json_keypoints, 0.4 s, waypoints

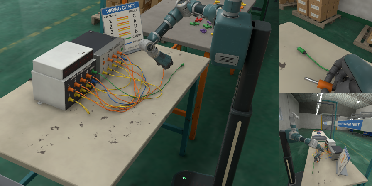R 366 -341 888, 2 -45 -89, -100 -6 1, 3, tips 18 33 105, 18 58 107, 7 44 70, -10 40 62, -21 39 56. Base. Camera 107 1688 1948, 16 -83 -53, -97 -24 7
{"arm": {"points": [363.5, -285.9, 994.6, 376.9, -339.8, 887.6, 354.3, -341.2, 887.9], "thumb": [17.7, 33.4, 105.1], "index": [18.4, 58.2, 107.0], "middle": [6.7, 43.9, 70.2], "ring": [-10.1, 39.9, 62.4], "little": [-21.1, 39.5, 56.0]}, "base": [0.0, 0.0, 0.000]}

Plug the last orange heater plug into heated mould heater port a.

{"arm": {"points": [407.2, -224.6, 1052.7, 436.5, -269.7, 945.0, 418.6, -278.5, 945.6], "thumb": [18.9, 45.9, 99.2], "index": [20.5, 45.1, 100.0], "middle": [6.7, 44.0, 65.2], "ring": [-10.1, 40.5, 58.1], "little": [-21.0, 40.2, 52.7]}, "base": [0.2, 0.0, 0.000]}
